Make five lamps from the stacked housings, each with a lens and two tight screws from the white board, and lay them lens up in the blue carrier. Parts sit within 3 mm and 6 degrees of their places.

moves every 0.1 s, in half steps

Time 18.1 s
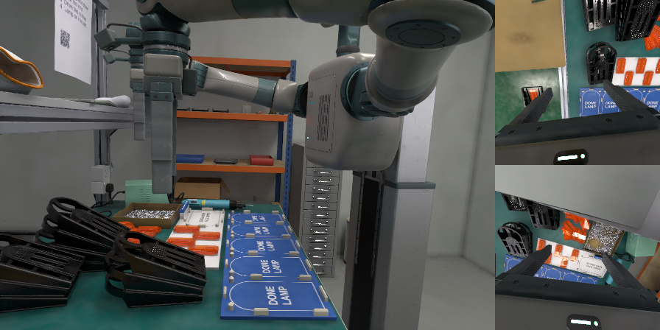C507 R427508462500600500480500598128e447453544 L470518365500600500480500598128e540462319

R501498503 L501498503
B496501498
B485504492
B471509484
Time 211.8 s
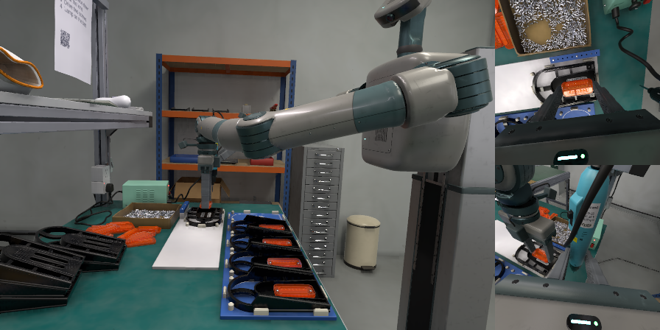C507 R463534545425558468461500592036e564482634 L465566509501600500495500600076e508501436

L502508499500500500500
hold
hold
hold
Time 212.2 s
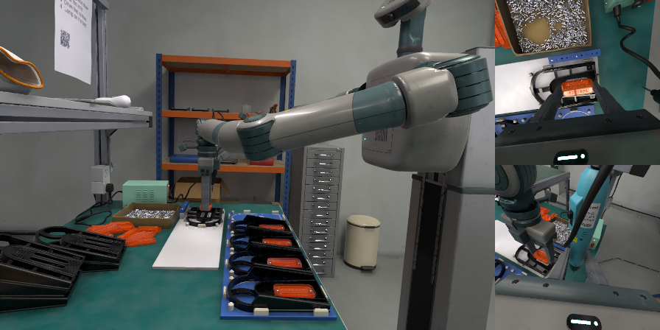C507 R463534545425558468461500592036e564482634 L465568510501600500495500600076e509502436

hold
L503508497500498500500e501498504
L505520497499496502500
L505528497
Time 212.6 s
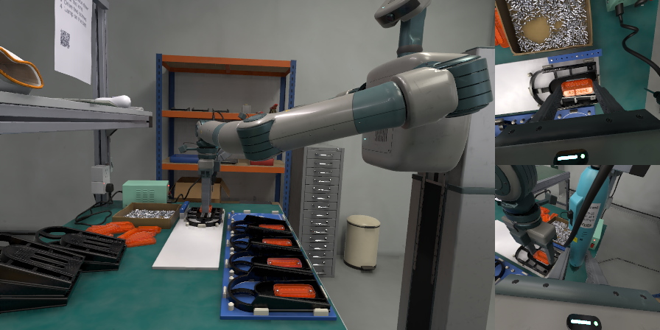C507 R463534544425558468461500592036e564482634 L465570509500600500494500600076e509502436

L505526497
L503516497
hold
hold
hold
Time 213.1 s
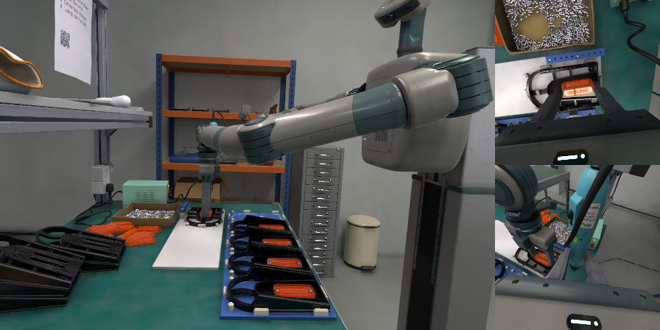C507 R463534544425558468461500592036e564482634 L465573509500600500493500600076e509504436

L502496499
L502494501
hold
L502496501
L502498499
L502500499
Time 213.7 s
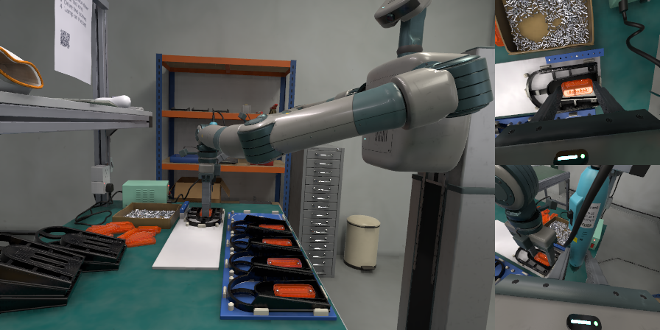C507 R463534544425558468461500592036e564482634 L465573510500600500494500600076e509504436

hold
hold
hold
hold
L502498499500500500510
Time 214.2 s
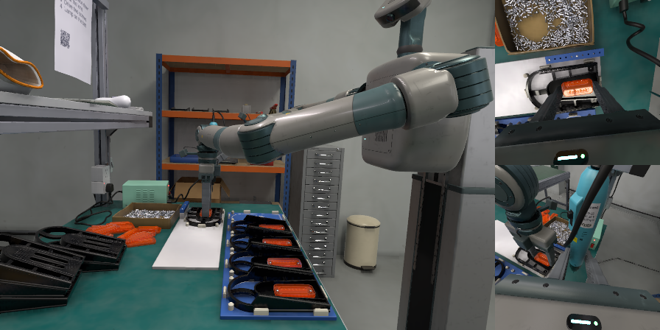C507 R463534544425558468461500592036e564482634 L465573510500600500493500600076e509504436

L502498499500500500503
L502486499
L503468503
R498494491 L502446486
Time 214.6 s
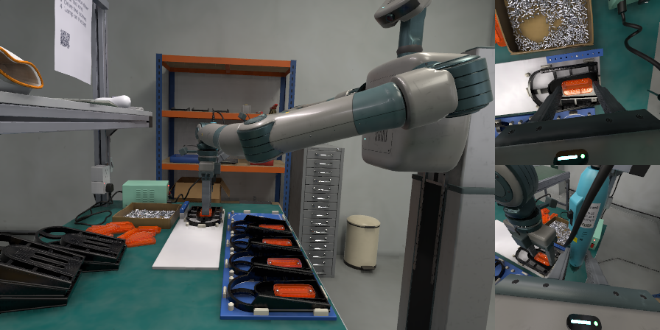C507 R463534545425558468461500592036e564482634 L465570510500600499493501600078e509503436

R492494477 L502434461502500501500
R480494453 L502440424
R464496426 L500462386e486494391
R451496404 L499482359e494502368
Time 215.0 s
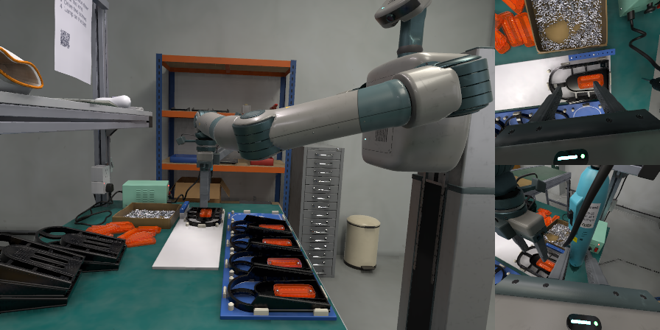C507 R459534536425558468461500592036e556484630 L465562496500600500493500600079e506500424

R444496392 L499492344e503506360
R444496392 L501494343e510506364
R446496394e398518419 L502494347e516502370
R455494407 L503494366
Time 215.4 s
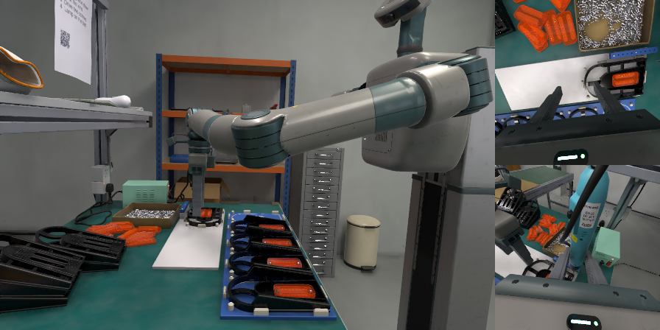C507 R448534518425558468461500592036e538488617 L464561470500600501494499600079e508501399

R464494426 L502496393
R479496453 L503498428
R492500477 L504498462
R500500492
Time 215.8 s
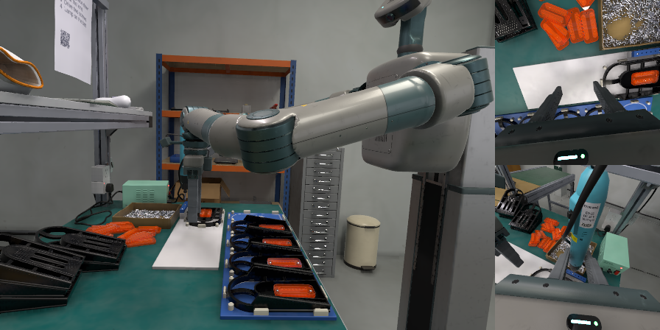C507 R444535510425558468461500592036e529489609 L464561458500600500494500600079e510501386

hold
hold
hold
R501502496
R499508496
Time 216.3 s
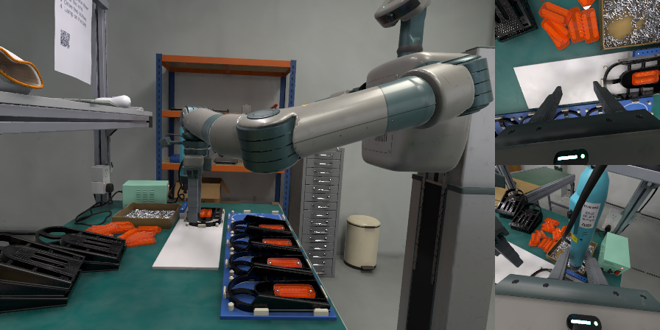C507 R444535510425558468461500592036e529490609 L464561458500600500494500600079e510501386

R501510498
R501508498
R502506499
R502502499
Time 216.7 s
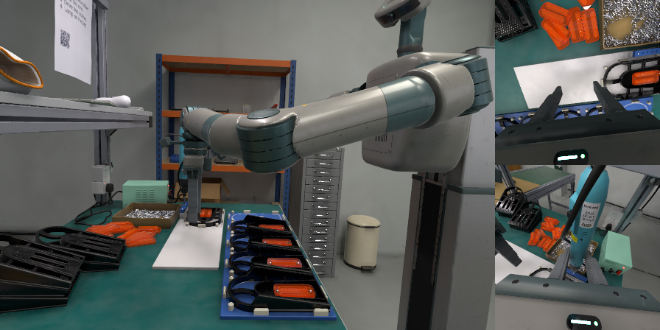C507 R444538510425558468461500592036e529491608 L464561458500600500493500600079e510501386

R503486497
R507474496
R529470485
R555476473
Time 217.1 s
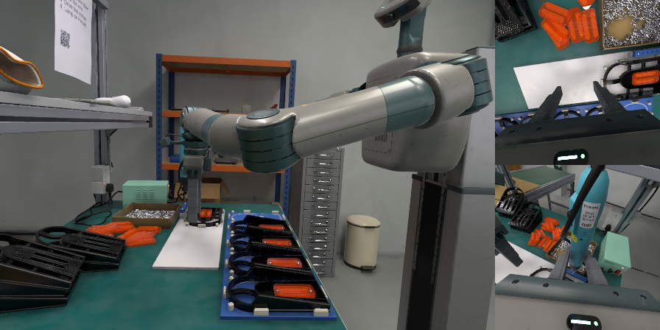C507 R445536509425558468461500592036e529490609 L464561458500600500494500600079e510501386

R579492461
R586504457
R581512460
R567512466
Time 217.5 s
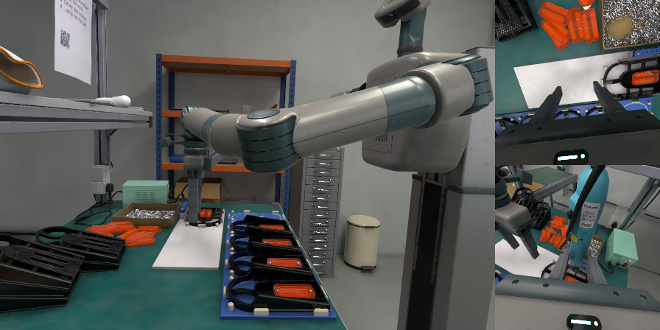C507 R458536503424557468461500592036e528494607 L464561458500600500493500600079e510501386

R544510477e493512488
R525508486
R510506492
R505504497
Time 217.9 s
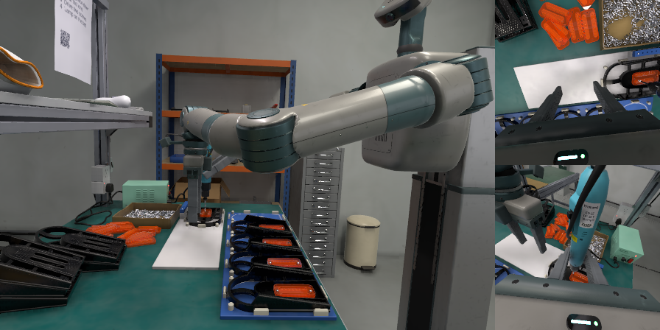C507 R463539500425558468461500592036e527496605 L464561458500600500494500600079e510501386

R504502499
R504502499
hold
hold
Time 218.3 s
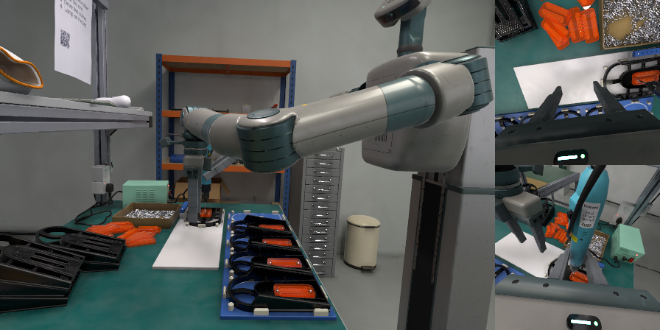C507 R463540501425558468461500592036e527497605 L464561458500600500494500600079e510501386

hold
hold
R503496495
R505498495
R505502495
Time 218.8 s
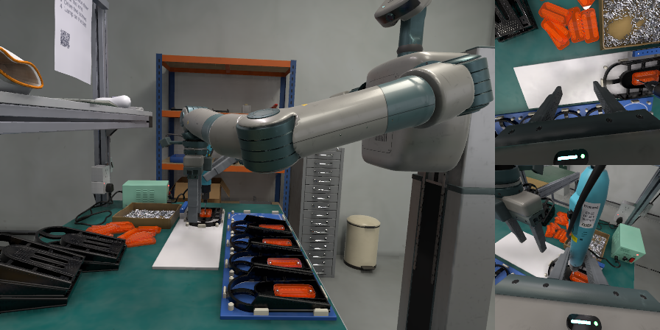C507 R463540500425558468461500592036e527497605 L464561458500600500494500600079e510501386

R505504497
R503504497
R503504497
R502500499
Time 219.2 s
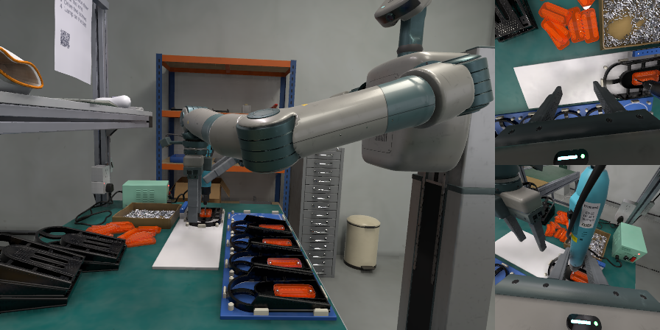C507 R463542500425558468461500592036e528498605 L464561458500600500494500600079e510501386

R504498501
hold
R504498501
R502500499
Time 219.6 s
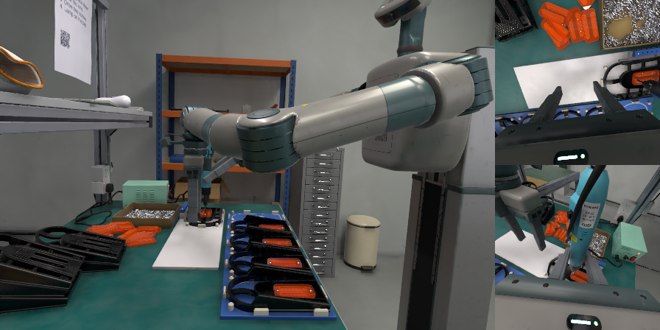C507 R463542501425558468461500592036e528498605 L464561458500600500494500600079e510501386

R502504499
R502508499
R502512499
R502512499
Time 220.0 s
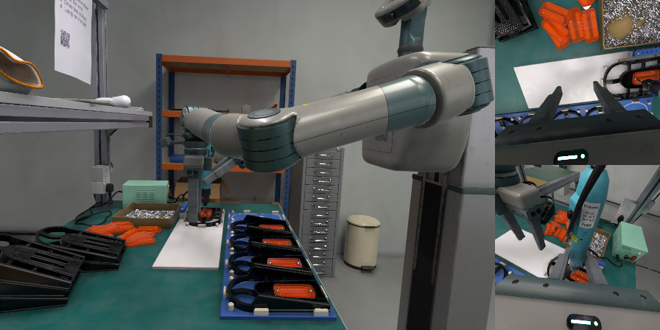C507 R463544501424557468461500592036e528499605 L464561458500600500494500600079e510501386

R503512497
R503510497
R503510497
hold
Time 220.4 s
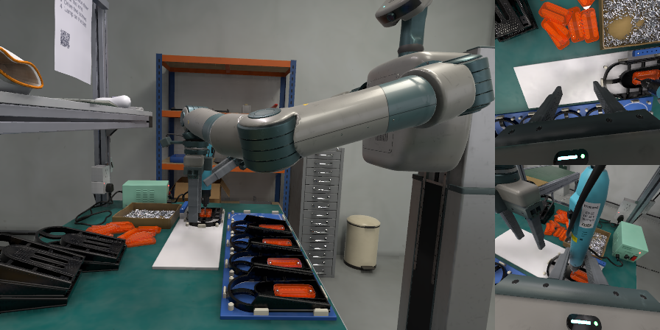C507 R463544501424557468461499592036e529500605 L464561458500600500494500600079e510501386

hold
hold
R502494499
R499480498
R481462493
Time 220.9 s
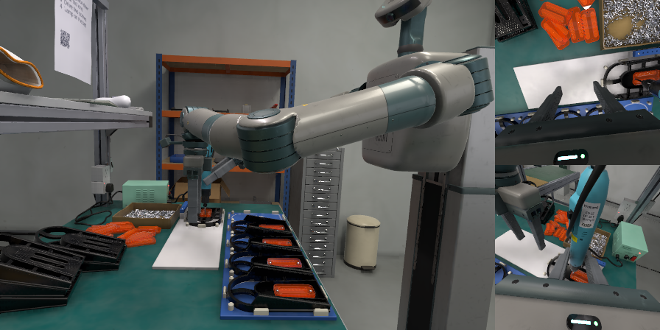C507 R463544501425558468461500592036e528500605 L464561458500600500493500600079e510501386

R459448485
R432444477
R418454474501498502500
R424466475
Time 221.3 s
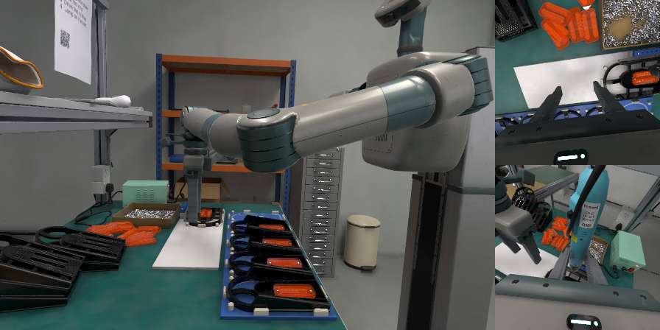C507 R451536498425558469461500592036e523494601 L464561458500600500493500600079e510501386

R443474481
R468486487
R487494494
hold
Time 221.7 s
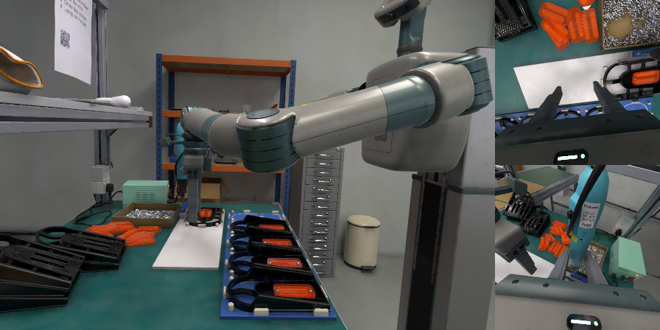C507 R445535496425558468461499592036e520492598 L464561458500600500494500600079e510501386

hold
hold
R502500499497500503500
R502504499
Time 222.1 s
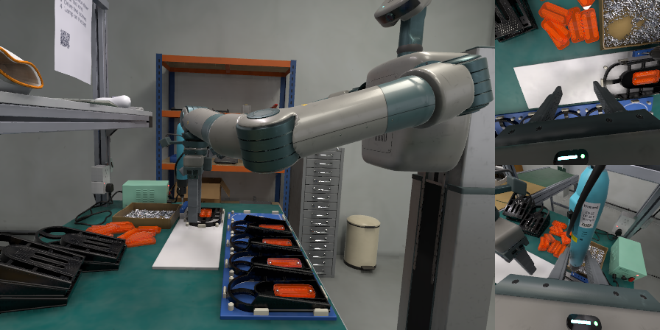C507 R445536496425557468461500592036e520493598 L464561458500600500494500600079e510501386

R502508499
R502508499
R504506499499500502500
hold
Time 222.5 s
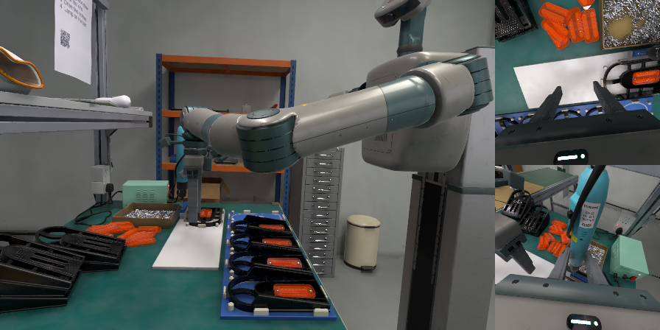C507 R445538496424557468461500592036e521495599 L464561458500600500493500600079e510501386

R503486497
R504476499
R516470510
R531474529
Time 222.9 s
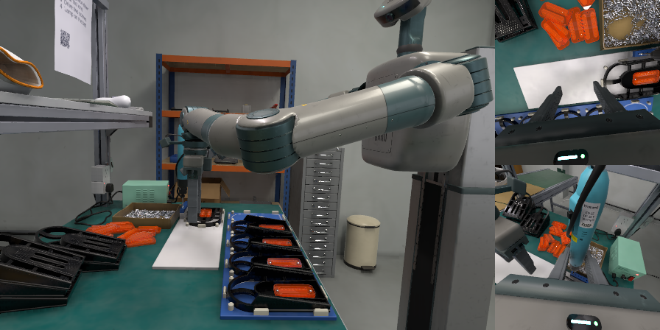C507 R446535497424557468461500592036e521494599 L464561458500600500494500600079e510501386

R552486553
R564498569
R568508572e564492569
R561512566
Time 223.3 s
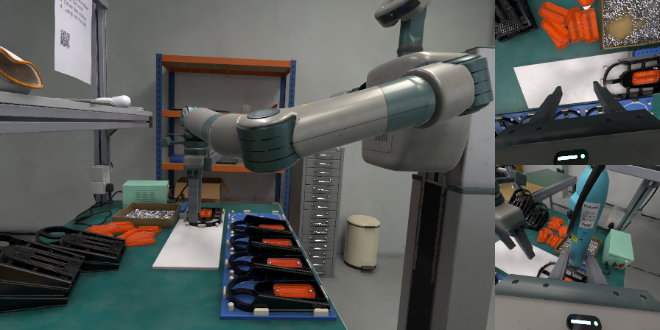C507 R456535509424556468461500592036e531493610 L464561458500600500494500600079e510501386

R551512555
R542510544
R526508528
R513508512
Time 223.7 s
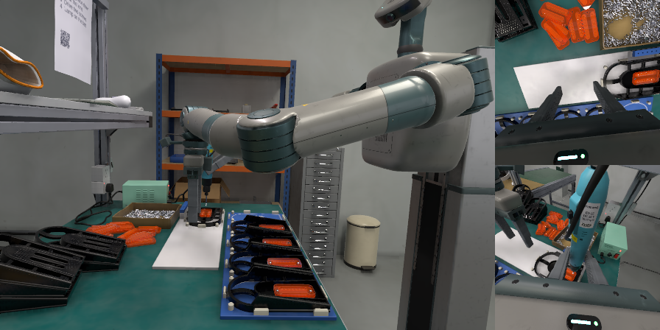C507 R462538516424556468461500592036e539492618 L464561458500600500493500600079e510501386

R506506502
R502506499
R502504499
R504502499
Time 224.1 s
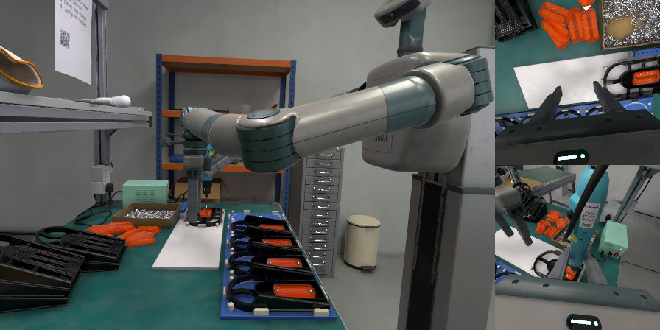C507 R462540516424557468461500592036e540493618 L464561458500600500493500600079e510501386

R504500499
hold
hold
hold
R502494499 L502498509500516500460
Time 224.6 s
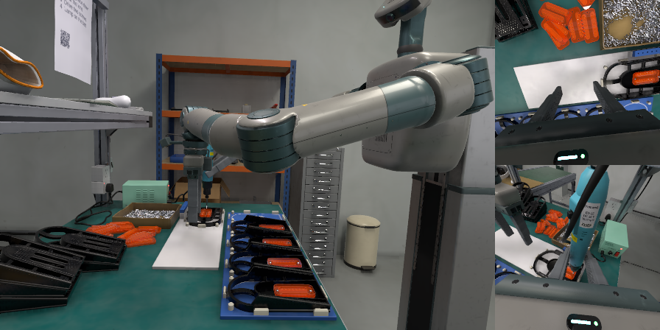C507 R462540516424557468461500592036e540493618 L464561458500600500494500600079e510501386

R504494501 L503498519500536500460
R504496501 L505500536500562500460
R504500501 L507502550500584500500
R502504499 L509504560500598500500
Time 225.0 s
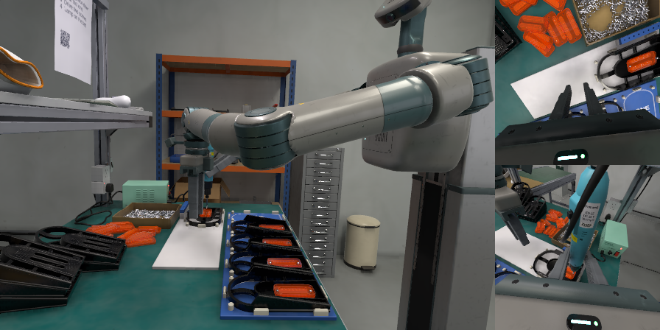C507 R462540517424557468461500592036e540493618 L465561463501600500525500597031e509500391

R502506499 L508502564499606502500
R502508499 L508502564499608502500e485482556
R502508499 L507502566502610501500e484478558
R502508499 L508504564502608501500
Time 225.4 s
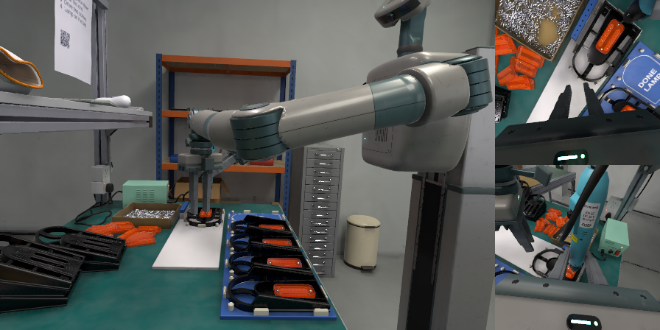C507 R462542517424557468461500592036e541494618 L466562475500600499578500562031e506497400

R503508497 L507502560502602501500
R503510497 L507502550500584500500
R503512497 L505502536500564500500
R502512499 L503500521500536500500
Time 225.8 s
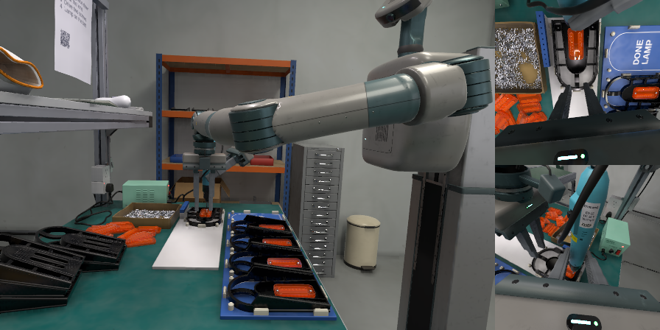C507 R463544517424556468461500592036e541495618 L467563484501600499599500514031e505495408

R501510498 L502498509502516501500
hold
hold
hold
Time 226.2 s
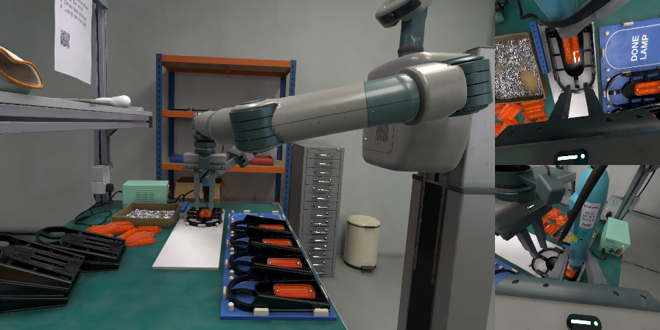C507 R463544517424556468461500592036e541496618 L467563485500600500600500507031e505495409

hold
hold
R502486499 L500512500
R501466504 L498528501499502502500
R502448532 L498540499
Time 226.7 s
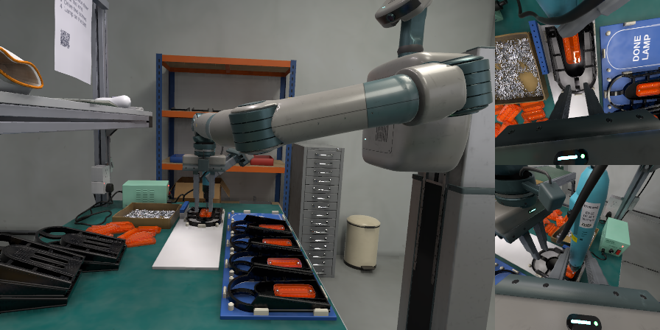C507 R463543517424557468461500592036e541495618 L466565486500600500600500507031e505496410

R503438567 L501542498
R507446605500500500500 L504540499
R509460627 L504536499
R506474616 L502524499
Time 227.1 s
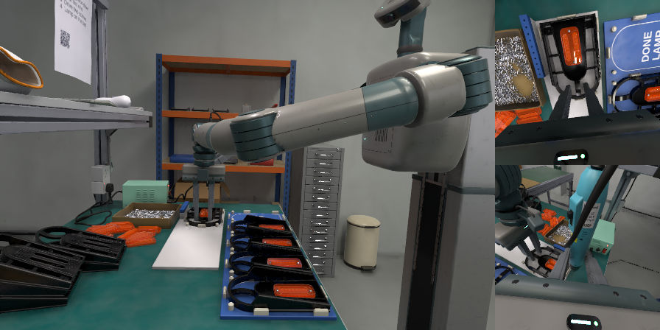C507 R463535532425557468461500592036e554486628 L466573486500600500600500506031e506501410

R505484590 L501512498
R503488551 L501502498
hold
hold
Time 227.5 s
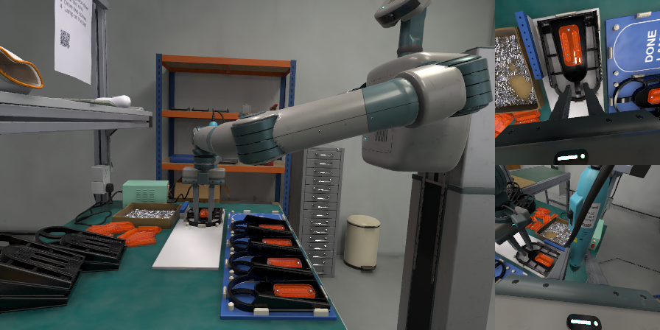C507 R463533544425557468461500592036e564482634 L466574486500600500600500506031e507502411

hold
L502498499500500500469
hold
hold
